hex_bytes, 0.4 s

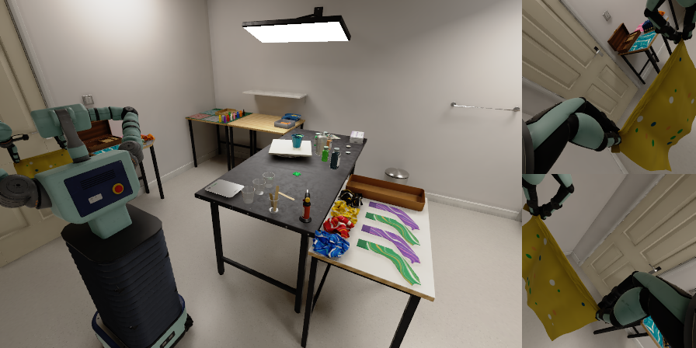R -1097 481 1286, -1 100 0, -94 -1 34, 0, tips 13 29 105, 18 40 105, 4 41 105. L -1204 482 1113, 0 100 0, 73 0 -69, 0, tips 12 -32 105, 18 -41 105, 4 -39 106. Base. Camera 1615, 0 45 89, 100 0 0

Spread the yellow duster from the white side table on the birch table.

7FF81880B800800800FEA8008008008008008008008008007F77E980C800800800FFF800800800800800800800800800ABC82A684
